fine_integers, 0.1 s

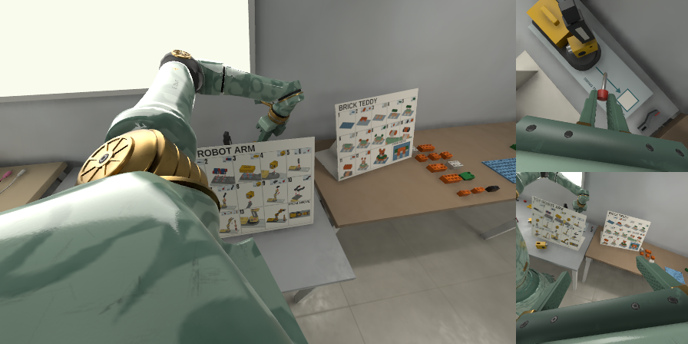R 480 -233 557, 22 82 -53, 91 3 42, 110. L 419 547 164, -23 34 -91, 95 30 -13, 17. Base. Head 62 47. Camera 141 70 567, 33 60 -73, 88 -48 0
47983,-23270,55722,-15037,-19557,-12544,11000,41863,54689,16360,-16492,-21834,-1919,1683,0,0,0,10748,8127

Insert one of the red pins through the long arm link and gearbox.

47983,-23266,55713,-15029,-19559,-12547,11000,41053,56152,13301,-13407,-22148,-2575,1505,1,-2,-3,10745,8128
